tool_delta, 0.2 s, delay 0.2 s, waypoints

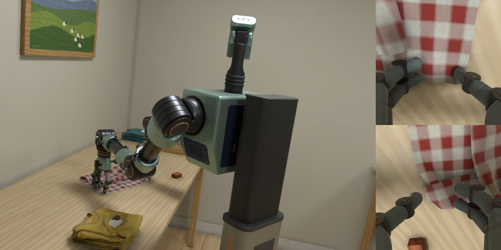R -136 583 1701, 0 100 0, -77 0 64, 41, tips 0 -30 146, 12 29 147, -12 29 147. L -315 628 1494, -1 100 0, 71 1 -70, 42, tips 0 30 146, 12 -29 147, -12 -29 147. Base. Camera 646, 2 19 98, 99 -12 0

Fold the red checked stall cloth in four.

R500500500500500500501t500500500i500500500m500500500 L500500506500500500499t500500500i500501500m500500500 B500500500
